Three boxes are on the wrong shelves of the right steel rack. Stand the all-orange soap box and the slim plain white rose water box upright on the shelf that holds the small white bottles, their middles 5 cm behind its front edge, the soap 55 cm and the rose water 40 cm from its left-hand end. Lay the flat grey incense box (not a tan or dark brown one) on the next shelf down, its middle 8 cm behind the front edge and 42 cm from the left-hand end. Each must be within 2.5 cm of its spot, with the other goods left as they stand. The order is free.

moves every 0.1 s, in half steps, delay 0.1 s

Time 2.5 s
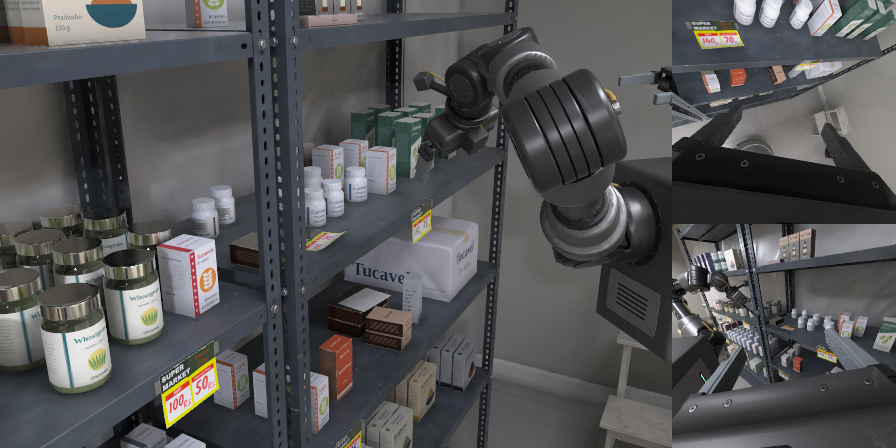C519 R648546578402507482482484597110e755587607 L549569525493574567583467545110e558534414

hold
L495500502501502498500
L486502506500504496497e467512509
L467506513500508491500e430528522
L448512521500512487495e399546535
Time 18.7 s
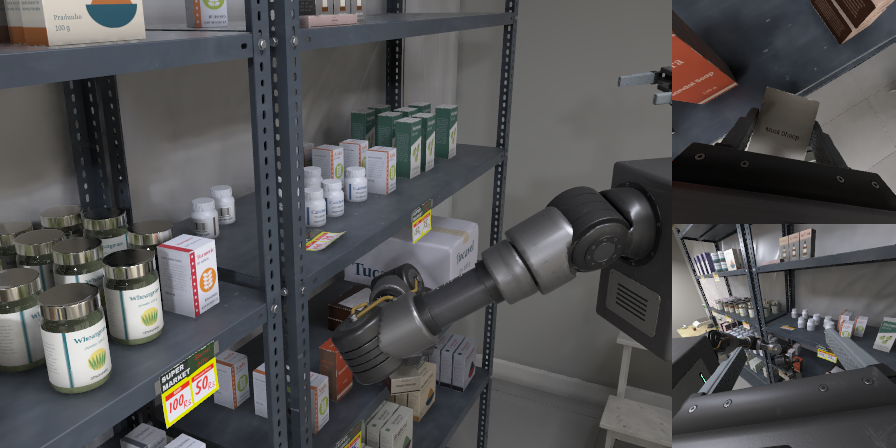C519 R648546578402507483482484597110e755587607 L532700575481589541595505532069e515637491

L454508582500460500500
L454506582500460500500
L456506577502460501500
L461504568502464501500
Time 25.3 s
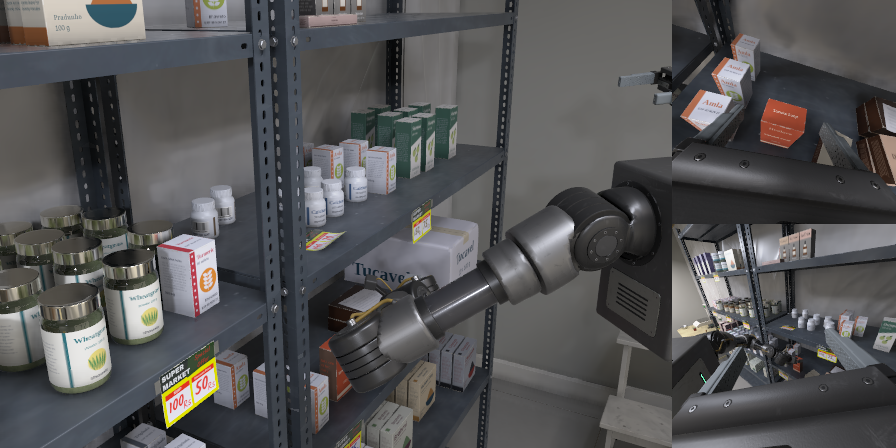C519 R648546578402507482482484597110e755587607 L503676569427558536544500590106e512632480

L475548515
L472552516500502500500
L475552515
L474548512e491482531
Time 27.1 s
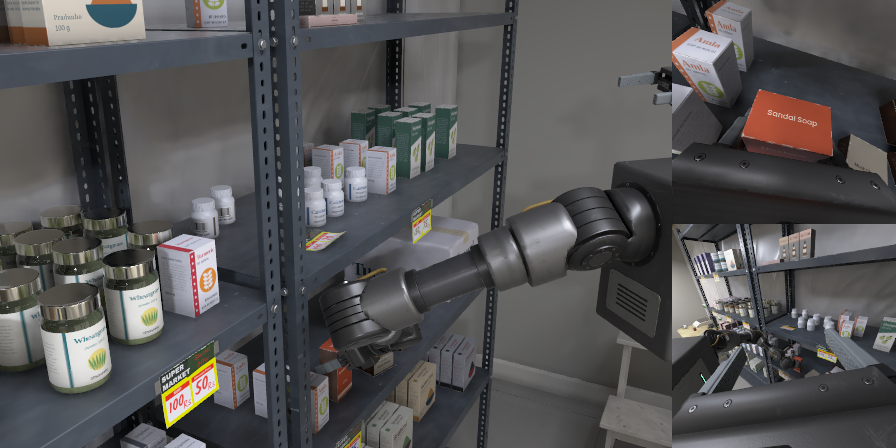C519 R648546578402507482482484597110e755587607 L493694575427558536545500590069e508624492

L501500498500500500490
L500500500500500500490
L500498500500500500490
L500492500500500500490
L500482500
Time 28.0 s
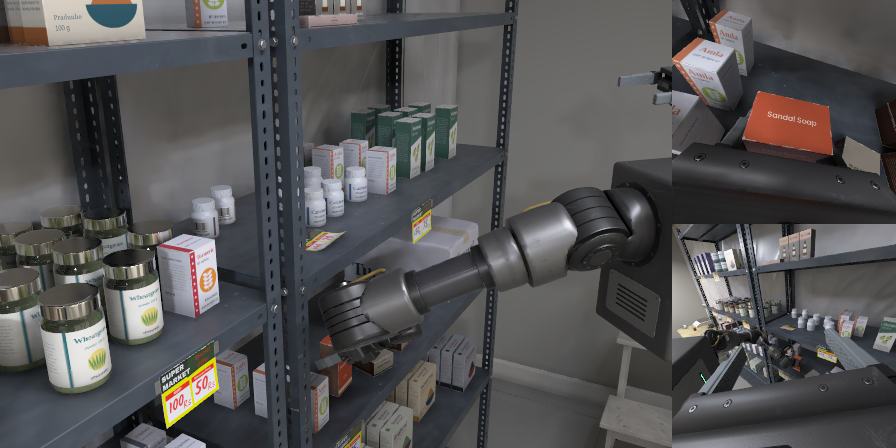C519 R648546578402507482481484597110e755587607 L493690575427558537545500590068e508623490

hold
hold
L510496503500502500500
L522494504
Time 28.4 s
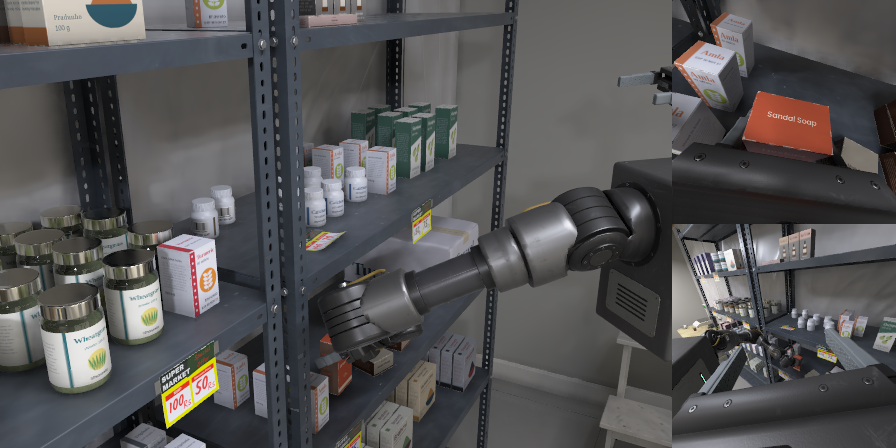C519 R648546578402507482481484597110e755587607 L494690575427558537545500589068e508623490

L539490506500502500500
L556488507500504500500
L574484512500506500500
L587482513500506500500
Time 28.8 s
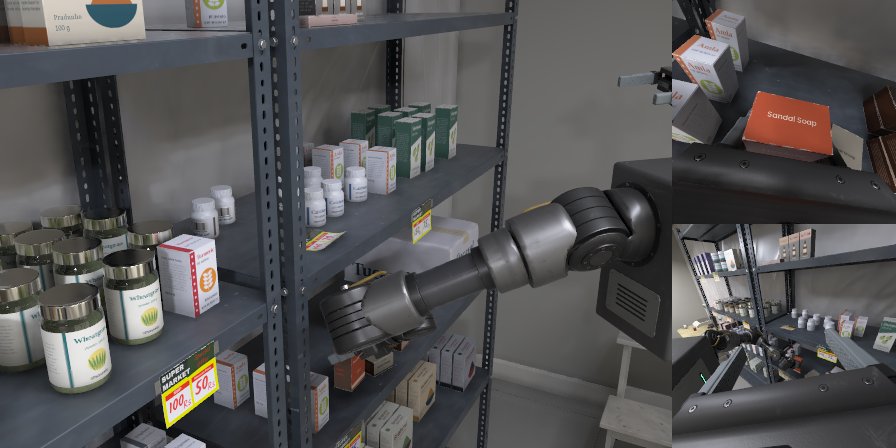C519 R648546578402507482481484597110e755587607 L502688576428558539547500588068e508625492

L595482515500506500500
L597480516500506500500
L595480515500506500500
L597480516500508500500e527532544
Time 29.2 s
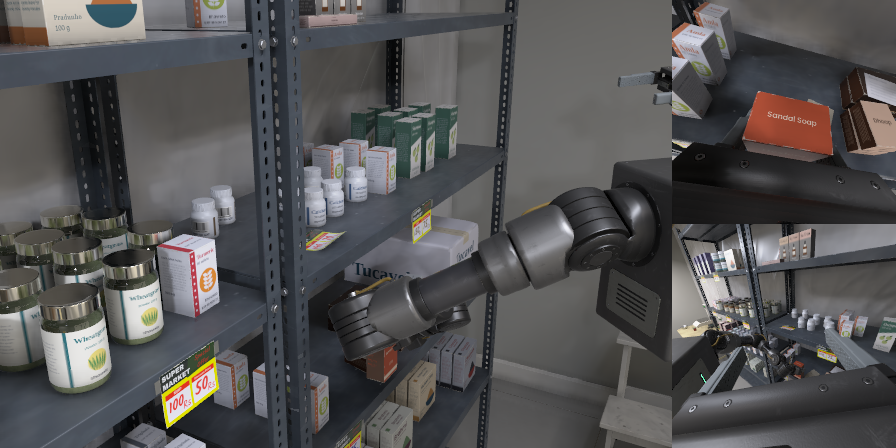C519 R648546578402507482481484597110e755587607 L524684579430558542551500586068e513633499

L592476522500508500500e528528549
L585470530500510500500e532530549
L577462544500512500500
L569452555500516500500
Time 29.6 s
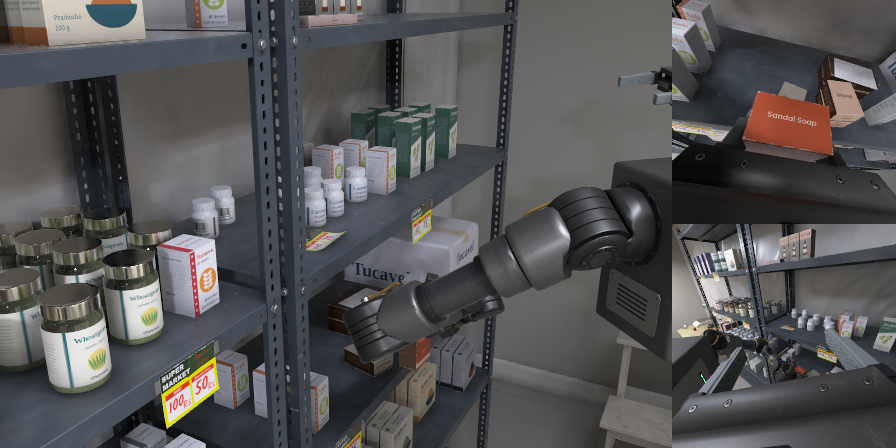C519 R648546578402507482481484597110e755587607 L542678585433558547557500582068e520639509

L560442569500518500500
L552436576500520500500
L549432582502520501500
L550430584502522501500
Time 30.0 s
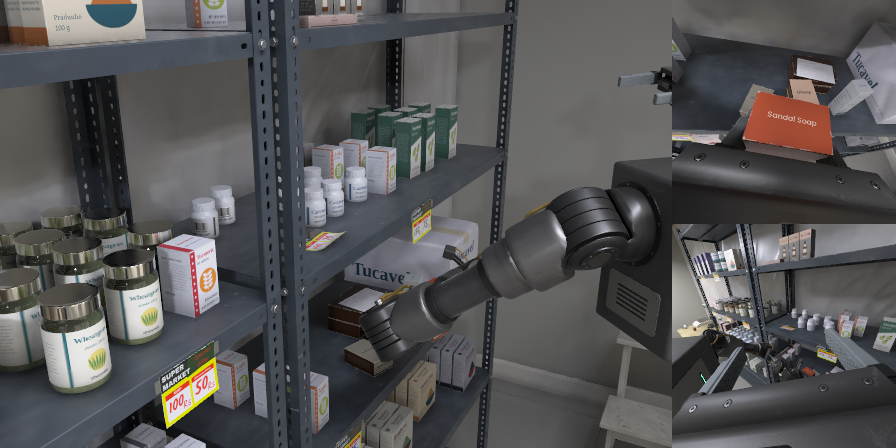C519 R648546578402507482482484597110e755587607 L553665600440558555568500574068e528644520

L552430585502522501500
L551432582500520500500
L551430582502520501500
L549430582503520499500
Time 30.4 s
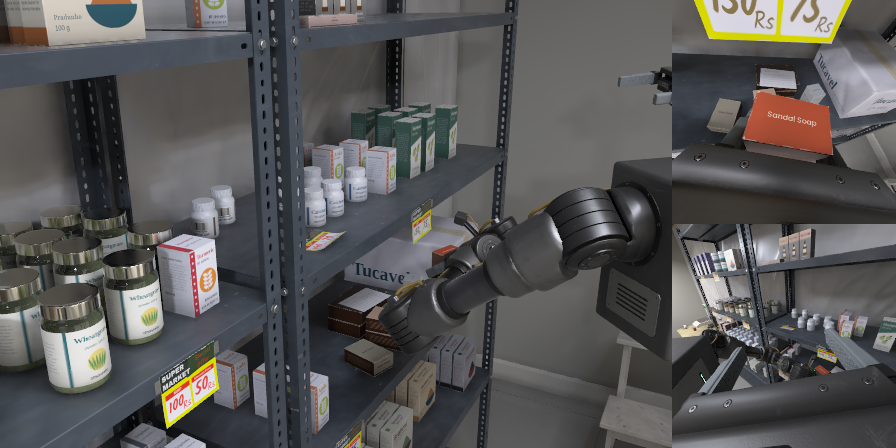C519 R648546578402507482482484597110e755587607 L562653615447558562576501564068e536646529

L549430582503522499500
L548428576500522500500
L544420570500520500500
L537414558500518500500
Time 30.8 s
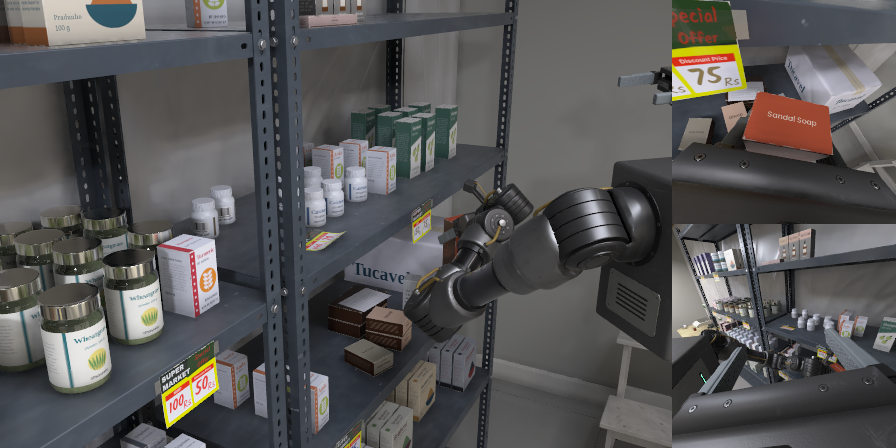C519 R648546578402507482482484597110e755587607 L573637633459558570586500551068e552646545

L529404545502518501500
L522396533502518501500e557476552
L513390524502518501500e556468554
L508386520500516500500e558460555
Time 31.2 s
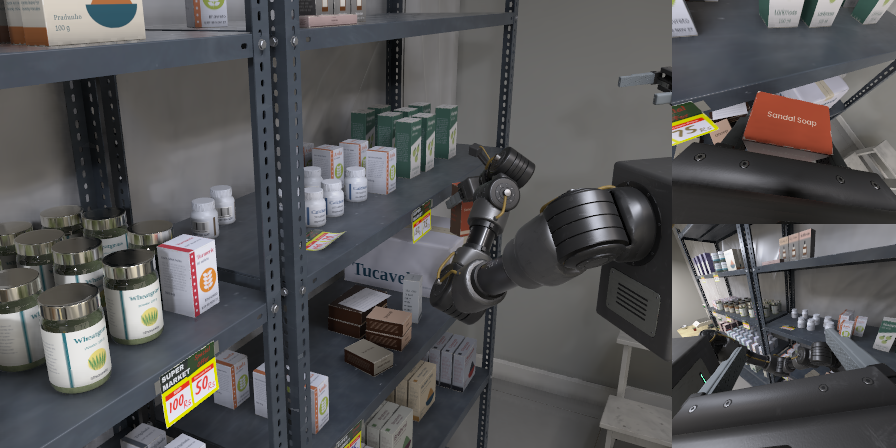C519 R648546578402507482482484597110e755587607 L578616641468558575592500539068e565642557

L506388516500514500500e555450556
L503394512502514501500e545444550
L490410506502510501500
L471430499
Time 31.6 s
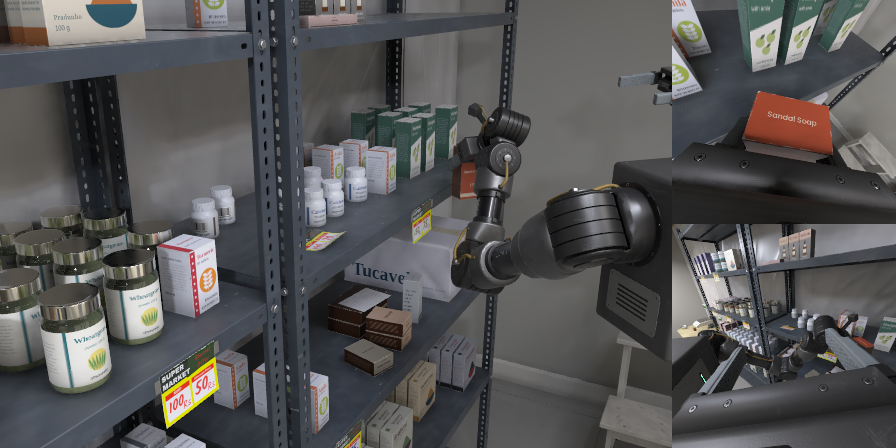C519 R648546578402507482482484597110e755587607 L578597644475558578595500530068e574634565

L445458489500496500500
L425478480500490500500
L411494473500486500500
L407502468500484500500
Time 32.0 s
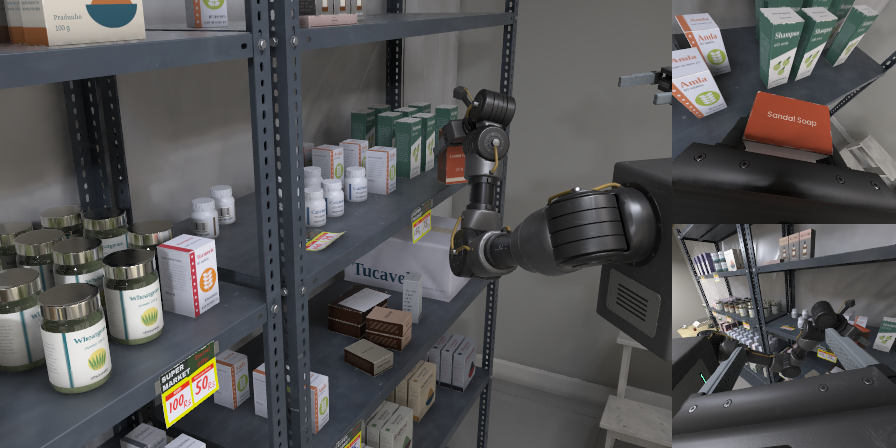C519 R648546578402507482481484597110e755587607 L564589641471558576594500535068e571628567

L407508468500482500500
L408510469500482500500
L420508472500486500500
L432506476500488500500
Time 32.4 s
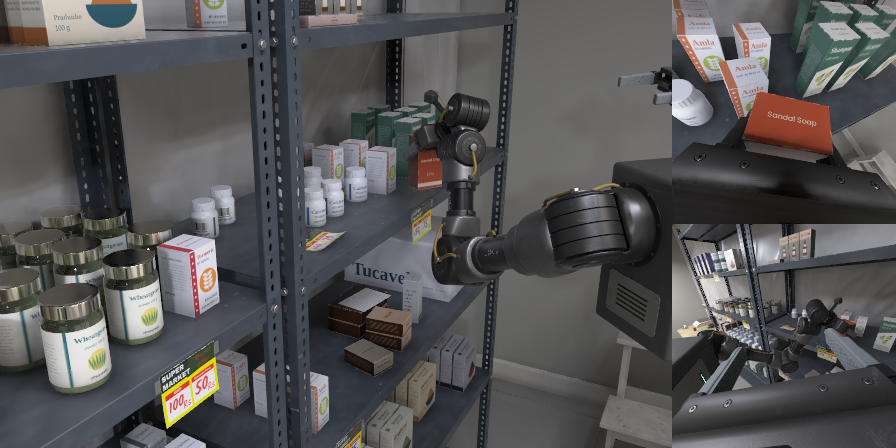C519 R648546578402507482481484597110e755587607 L548591635464558573590500545068e564630564

L452502484500490500500
L469500490
L487500496
hold
